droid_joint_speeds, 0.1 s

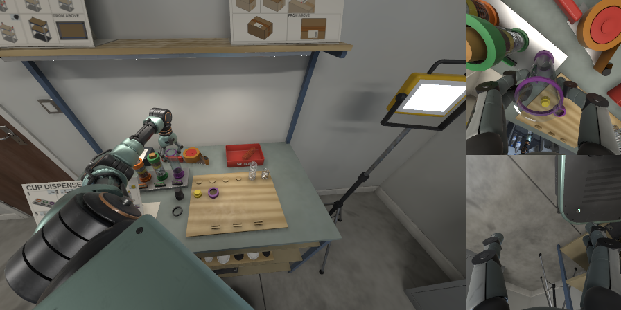R joints -25 3 45 1 -12 -87, 74 -278 542, 14 -4 -99, 5 100 -4, 126, tips 0 -75 146, 12 74 147, -12 74 147. L joints 19 60 66 55 -98 145, 425 655 1023, -5 0 -100, 97 -24 -5, 42, tips 0 28 145, 12 -31 146, -12 -32 147. Torso joints 833. Base. Head 35 43. Camera 119 49 1599, 60 42 -69, 57 -82 0

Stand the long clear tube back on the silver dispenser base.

[-0.01, 0.00, 0.00, 0.00, 0.01, 0.00, 0.00, 0.000, 0.000, 0.000, 0.000, 0.000, 0.000, 0.000, 0.000, 0.000, -0.18, 0.12, 0.08, 0.21, 0.13, 0.05, 0.79, 0.000, 0.000, 0.000, 0.000, 0.000, 0.000, 0.000, 0.000, 0.000, 0.000, 0.000, 0.000, 0.00, 0.00, 0.00]
